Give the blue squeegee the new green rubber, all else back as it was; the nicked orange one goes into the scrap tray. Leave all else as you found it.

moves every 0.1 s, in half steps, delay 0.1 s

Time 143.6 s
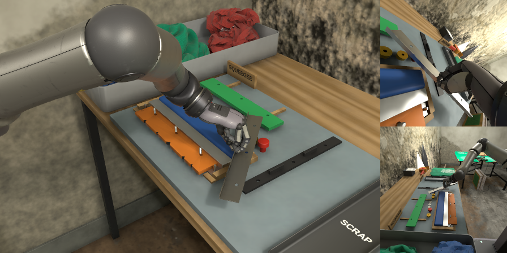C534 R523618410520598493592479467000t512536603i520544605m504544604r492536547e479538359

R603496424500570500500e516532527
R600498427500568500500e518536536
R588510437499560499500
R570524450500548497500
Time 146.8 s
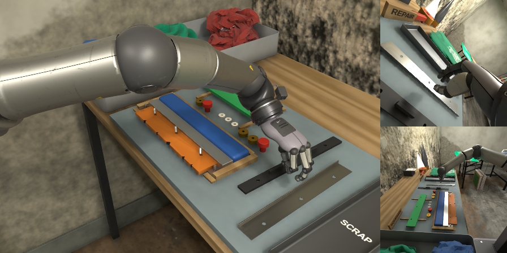C534 R549620392513598484556479420015t513526604i520553605m505553605r492534555e483548369

hold
hold
Rt500499501i500502501m500501500
Rt500492502i501511503m500506501r500499504
Rt500479502i500524502m499518502r499501521
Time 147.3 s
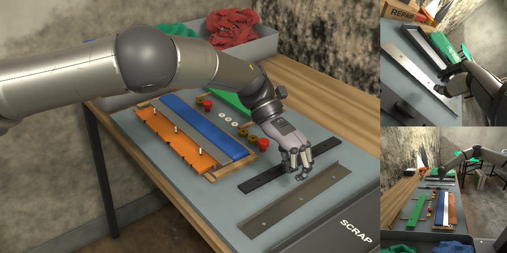C534 R549620392513598484556479420016t513525604i520554605m506553605r492534556e483548369

Rt500470500i498530500m499527502r498523542
Rt500471498i497526497m498528500r498546543
Ri498515497m498521498r499555526
Rr500535507
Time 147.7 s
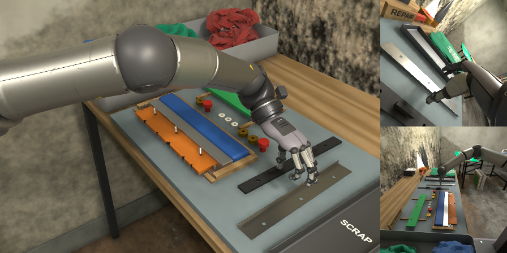C534 R549620392513598484556479420076t513495605i518586605m504582607r490561602e483548369

Rr500518498
Rr500507498
R492494503501500501500t500512501i500492501m500492500r500495499
R480486509504498504500t500516501i500488501m500488500r500489500
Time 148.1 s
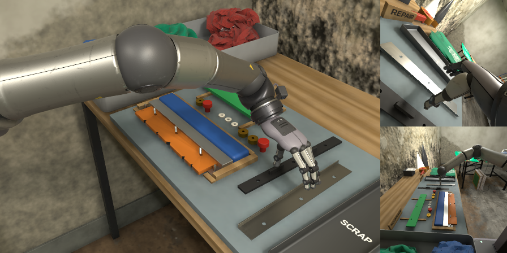C534 R549620392513598484556479420081t512490603i518589604m503589605r490589602e483548369

R459482516507494507500t500515501i500487501m500489500r500489500
R434484526513490512500t500504500i500491500m500490500r500490500
R410490533517486517500t500503500i500496500m500495500r500496500
R393496542522484521500i500497500m500495500r500496500e486480445
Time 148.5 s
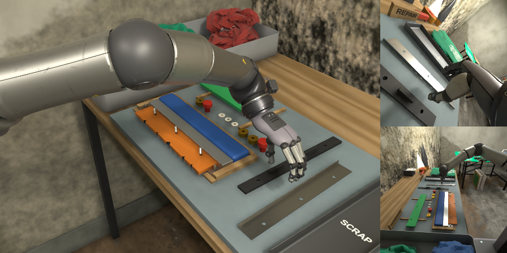C534 R542618395509599489559485421058t513504605i518574606m503575605r490575602e482545366

R384498546523484522500t500512500i500497500m500499500e486486445
R378498549525484523500t500501500i500499500m500498500
R379498548525482523500t501513499i500493500m500495499
R384498546523482522500t500496500i500501500m500499500
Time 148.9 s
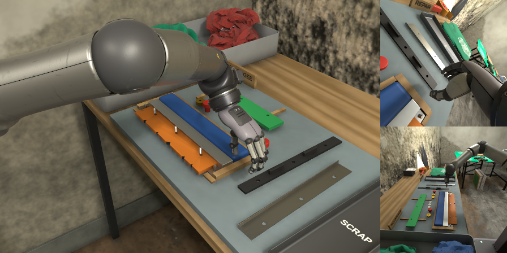C534 R523618403498600502567503426049t513510605i518572606m503572605r490573602e480542358

R393500542522484521500i500501500
R407502536519488518500e495506476
R430506527514490514500
R452510518510494510500
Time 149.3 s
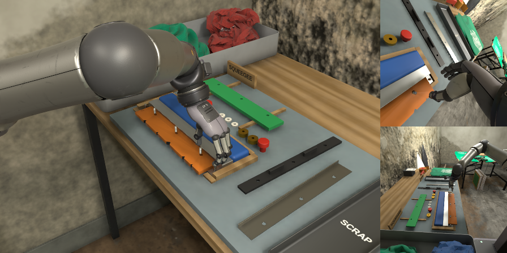C534 R506618410486598513572519434051t513508605i518571606m503571605r490573602e478541353

R473510510
hold
R494504503
hold
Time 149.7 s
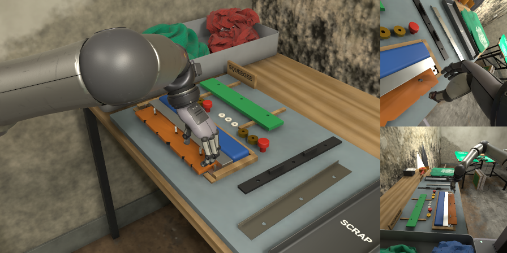C534 R501620411483597516573524436052t512507605i518572606m503572605r490573602e478542351

hold
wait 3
R500518500
R500536500499498501500
R500548500
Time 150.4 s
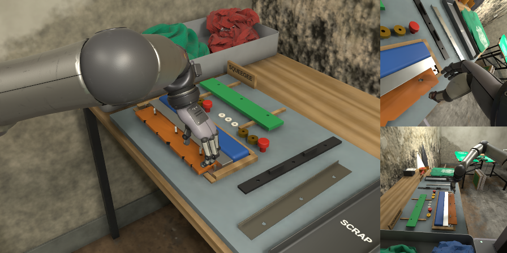C534 R501620411483597516573524436052t512507605i518572606m503572605r490573602e478542352

R499546501
R496532507
R492518512
R489506514
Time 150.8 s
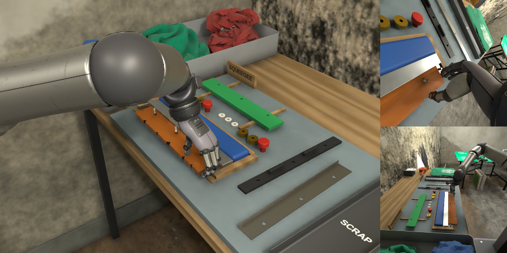C534 R501628412482597515573524436052t512507605i518572606m503572605r490573602e480544354

R488504516
R489504514501500501500
hold
Ri501497500
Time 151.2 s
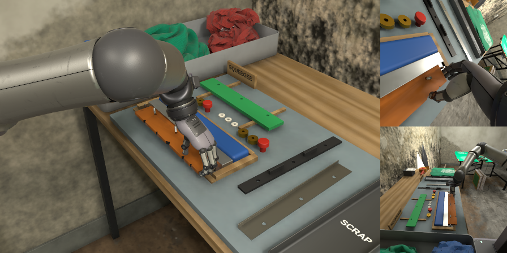C534 R500628413483597515573523436053t512507605i517575605m503572605r490573602e480544357

Ri501495500
hold
Ri501494500
Ri501493501
R496500504
R496494504i501492501
R496490504497498500500i501492500
R494482506496492499500i501491500
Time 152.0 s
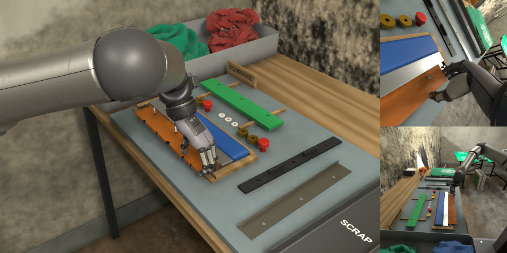C534 R500628414483597515573523436054t513507605i518575605m503572606r490573602e480544357

R493472504493484496500
R493468502493478490500i500491500e494488489
R490468499498472482500i500490500
R489474497502472477500
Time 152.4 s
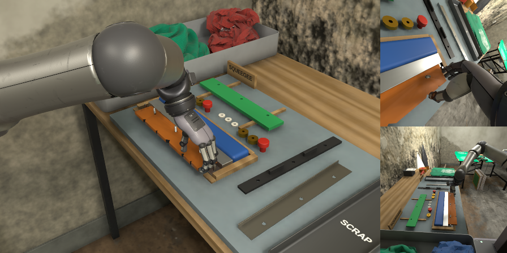C534 R500625413484598511577520440054t513507605i518574605m503572606r490573602e480542357

R489482497505474474500i500490499
R490490499507480476500i501490499
R490496499507482476500i501490499
R490498502508486474500
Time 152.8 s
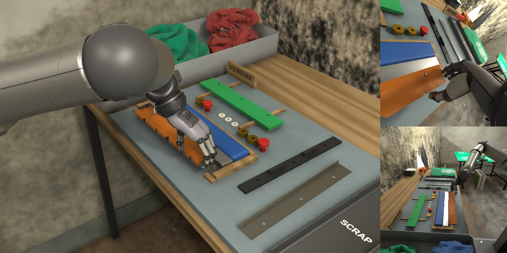C534 R499623412495599511587510451053t513507605i517572605m503572606r490573602e478541353

R490500502508490474500
R492502503508492472500
R492502503508494472500
R492504506508498472500
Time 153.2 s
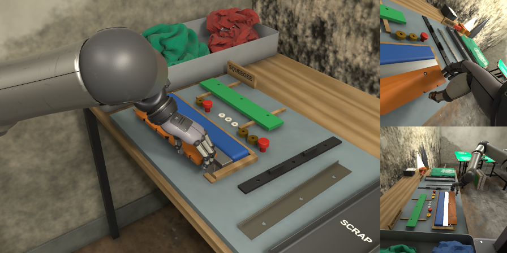C534 R499623411508599514590499456052t513507605i518572605m503572606r490573602e478542351

R492504506506504470500
R492504509506512473500
R495502511505520480500
R496500513505524486500
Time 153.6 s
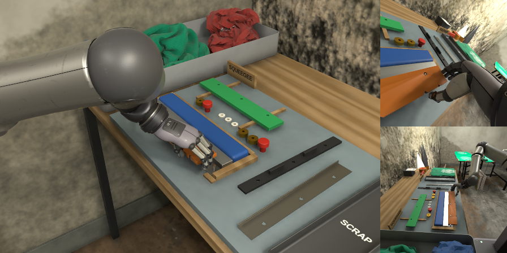C534 R499624411523596517588487455052t513507605i518572605m503572606r490573602e479543355

R497500514504526490500i500492500
R500498511498526493500t501497500i500494501m500502500r500502500
R506496508489522500500t503496500i500495501e506506537
R509494505476514505500t505496500e504500537
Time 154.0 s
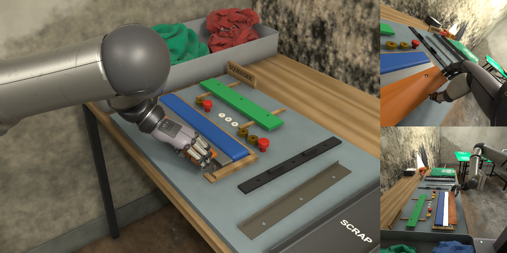C534 R499625412532594515580482442053t509507604i518572605m503572605r490573602e481544362

R509492508465506505500t507497500i500496500e504498545
R506490508468500502500t508498500i500498500e501494545
R504492510477500501500t509499501i500500499
Rt510500501i500502500
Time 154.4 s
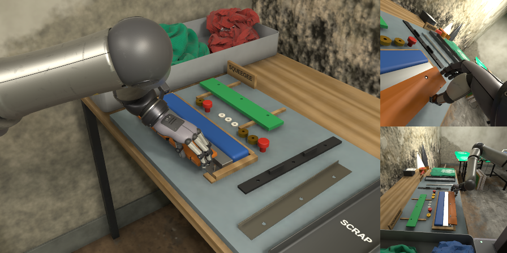C534 R500624412530595499577475442056t507503604i518569606m503574605r490575602e482544369

R503496506496500499500t511501501i500503500
Rt512502500i500505500
Rt513502500
R502498507499500499500t513503500
